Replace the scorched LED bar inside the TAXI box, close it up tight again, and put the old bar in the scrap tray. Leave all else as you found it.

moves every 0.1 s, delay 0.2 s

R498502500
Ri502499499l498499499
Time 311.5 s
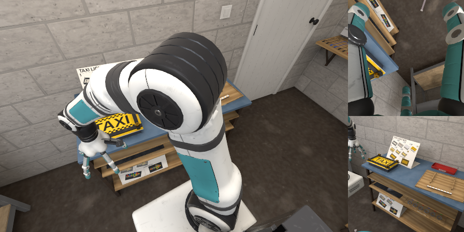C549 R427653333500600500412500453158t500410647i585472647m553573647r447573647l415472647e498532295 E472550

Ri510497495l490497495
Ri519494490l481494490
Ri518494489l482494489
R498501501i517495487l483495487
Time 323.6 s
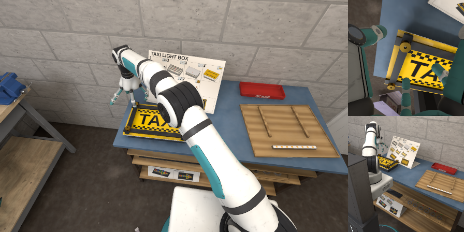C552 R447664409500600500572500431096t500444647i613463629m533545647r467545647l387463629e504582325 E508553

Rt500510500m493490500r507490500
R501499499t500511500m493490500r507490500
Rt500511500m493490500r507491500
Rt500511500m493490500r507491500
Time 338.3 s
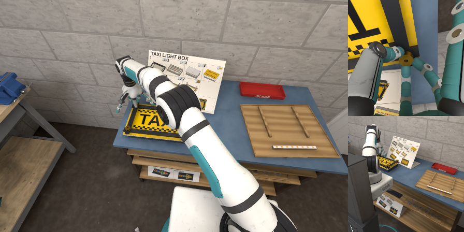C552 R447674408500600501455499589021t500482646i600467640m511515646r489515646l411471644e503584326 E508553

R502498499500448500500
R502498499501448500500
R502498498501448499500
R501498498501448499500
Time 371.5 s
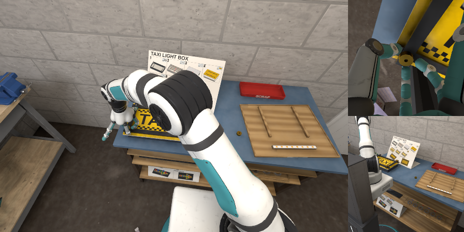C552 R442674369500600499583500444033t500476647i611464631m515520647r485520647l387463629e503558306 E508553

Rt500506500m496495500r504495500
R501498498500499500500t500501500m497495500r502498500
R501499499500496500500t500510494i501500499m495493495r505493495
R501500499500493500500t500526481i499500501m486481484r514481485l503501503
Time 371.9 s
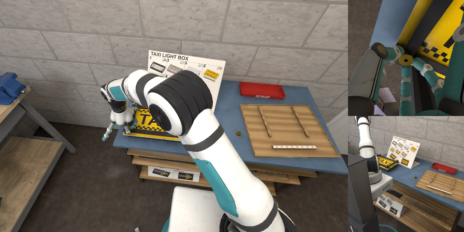C552 R442674369500600500583500445023t500481648i611464631m511516648r488516648l387463629e503557306 E508553

R501499499500486500500t500538468i496501504m479472473r521472474l506502505
R501498499500478500500t500539465i494502505m478470470r522470471l507503506
R501498499500465501500i493502506l506502505
R501497498500453501500i494502505m481469471r523471471l506502505
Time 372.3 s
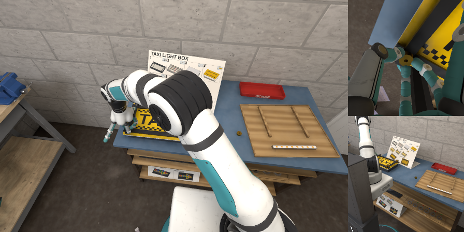C552 R442674369500600500591500459019t500484646i608465633m509515646r489514646l392464633e503558306 E508553

R501497498500447500500t500537467i494502504m482468472l506502505
R501497498501446500500i497501502m483468472l506502504
R502497498501446501500i498501502l503501502
R502497499500446501500i496501503
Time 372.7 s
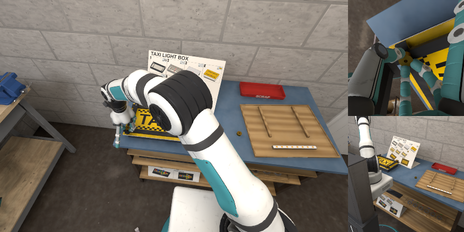C552 R442674369500600499597500526019t500484645i600467640m508515646r488514646l398467639e503558306 E508553

R501497499500446500500i497501502l503501502
R501497499500446500500i499500500m481469471
R501497499500446500500
R501497499500446500500
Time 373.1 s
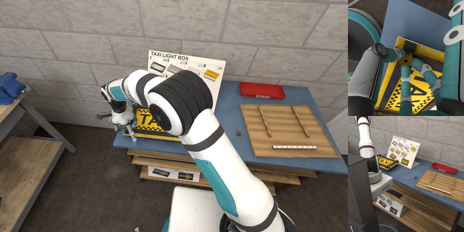C552 R442674368500600500549500587019t500484646i597468642m509515646r489514646l402468641e503557306 E508553

R501497499500446501500
R501497499500446501500
R501497500500446500500
R501497500500445500500
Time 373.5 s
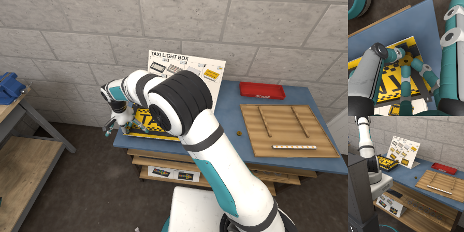C552 R442674368500600499471500596019t500484646i594469644m509515646r489514646l404469642e503557306 E508553

R501497499500445500500m482468471
R501497499501446501500
R501498499501446501500
R501497499500446500500
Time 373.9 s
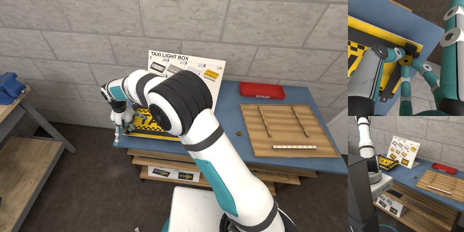C552 R442674369500600499411500545019t500484646i594469644m509515646r489514646l404469642e503557306 E508553

R500497499500446500500
R500498499500446500500
R501497499501446500500
R501497499501446500500
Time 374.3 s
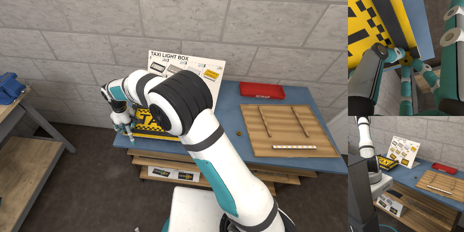C552 R442674369500600499405499468019t500484646i594469644m509515646r489514646l404469642e503557306 E508553

R501498499500446501500
R501498499500446500500
R500497499500446500500
R500497499500446500500
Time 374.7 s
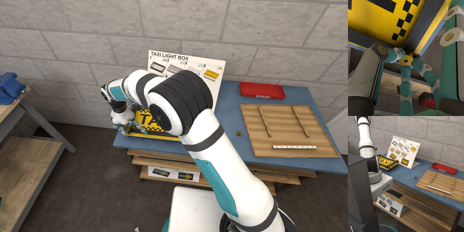C552 R442674369499600499457499410019t500484645i594469644m509515646r489515646l404469642e503557306 E508553

R501498499500446501500t499537467m482467470
R501498498501449501500
R501497498501468500500
R501498499500488500500
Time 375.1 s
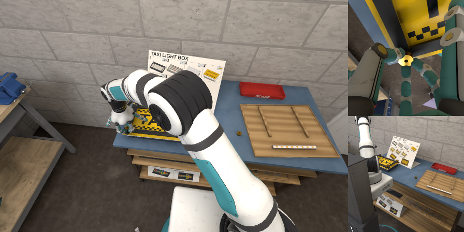C552 R442674369500600499535500406019t500484646i594469644m510514646r489515646l404469642e503557306 E508553

R501498499
hold
hold
hold
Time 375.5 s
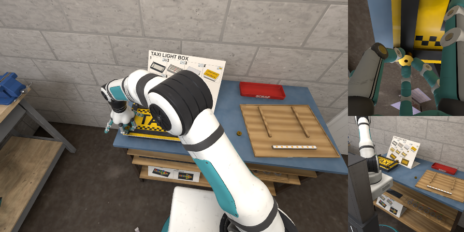C552 R442674369500600499552500415018t500484646i594469644m510514646r490515646l404469642e503557306 E508553

R501497499
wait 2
R501497499500501500500t500521487i503499498m490481488r512483488
Rt500499500i501500500m500499500r500499500
R501497499500503500500m500501500r500501500
R501498499500508500500m500500499
R501499499500525500500t500501499m500500499r500500499
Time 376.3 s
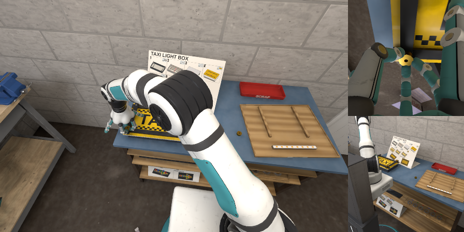C552 R442674369500600499551499414022t500481646i594469644m511515647r489515647l404469642e503557306 E508553

R501499499500543500500t500500499m500500499r500500499l499500499
R501498498500552500500t500497499i504499497m502503499r498502499l496499497
R501499498500553500500t500496499r498502499
R501499499500553499500t500497500i503499498r498502500l497499498
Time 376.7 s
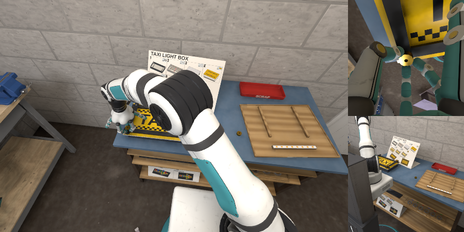C552 R442674369499600499508499400025t500481646i595469643m512517646r488517646l404469642e503557306 E508553

R501499499500553499500i506498496l494498496
R500499499500554500500t500499501i510496492m500501501l491497493
R501499498500554500500i510497492l491497492
R501499499500553500500i509497492r500500501l493497494
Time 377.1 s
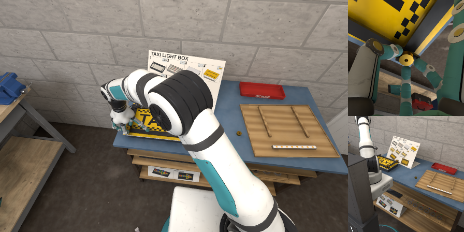C552 R442674369500600500435500424031t500477646i601467639m514519646r486519646l397467638e503557306 E508553

R501498499500553500500i506498495l495498495
R501498499500553500500i504499497l497499497
R501499499500553500500
R501499499500553500500i501500499
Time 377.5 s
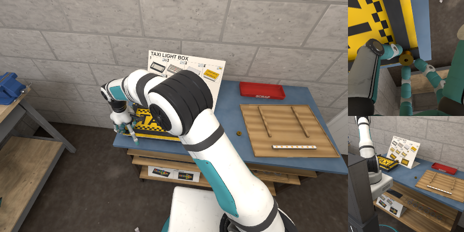C552 R442673369500600500400500493032t500476646i611464630m514520647r486519647l389464631e503557306 E508553

R501499499500553500500
R501498499500553500500l499500500
R501499499500554500500i502499498
R500499499500554500500
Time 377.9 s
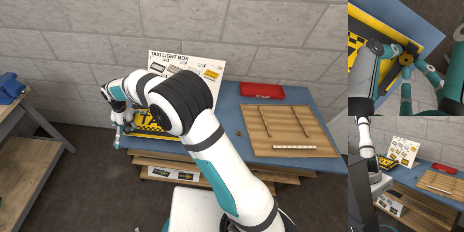C552 R442674369500600500425500566032t500476646i611464631m514520647r486519647l388463629e503557306 E508553

R501499499500553500500
R501499498500553500500i501500499
R501499498500553500500
R501498499500553500500
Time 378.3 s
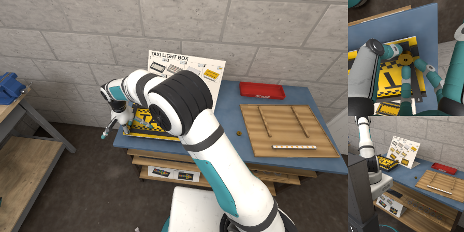C552 R442674369500600500494500600032t500476646i613463629m514520647r486519647l387463629e503557306 E508553

R501498499500553500500
R501499499500553500500
R501499499500553500500i502499498
R501499499500553500500
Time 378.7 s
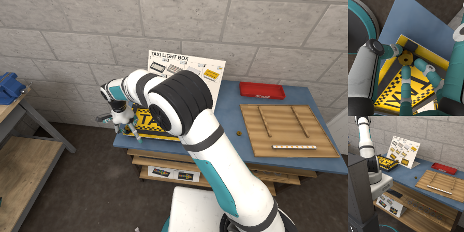C552 R442673369500600500567500574032t500476646i612464631m514520647r486519647l387463629e503557306 E508553

R501499499500554500500
R501499499500554500500
R501499499500553500500
R501498498500552500500
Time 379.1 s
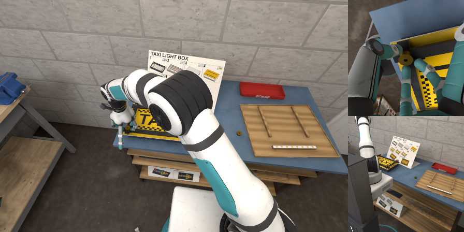C552 R442674369500600499600500504032t500476646i613463629m514520647r486519647l387463629e503558306 E508553

R501498498501539500500i499500500
R501499499501519500500
Ri500500499
Ri502499498
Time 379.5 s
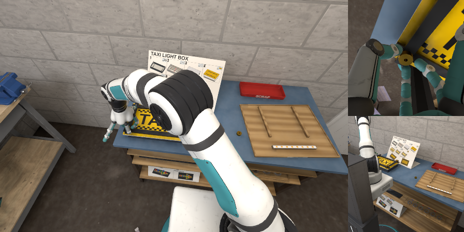C552 R442674369500600500583500444032t500476646i612464630m514520647r486519647l387463629e503557306 E508553

Ri502499498
hold
Ri504499496
Ri504499496
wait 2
R500499499500499500500t500501501i503499497m499498500r501498500
Rt500504501m497495500r503495500
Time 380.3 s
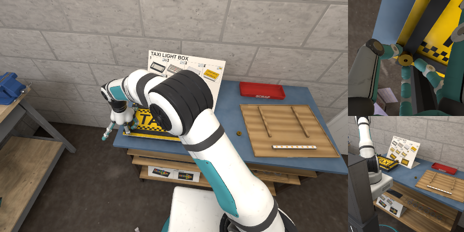C552 R442674369500600500582500443032t500476646i610464632m514520647r486519647l387463629e503557306 E508553

R501499498500498500500t500505500
R501499498500496500500t500506500m497495500r503495500
R501499499500490500500t500502498m499498498r502498498
R501499499500482500500t500506496i501500500m497496496r504496496l503501502
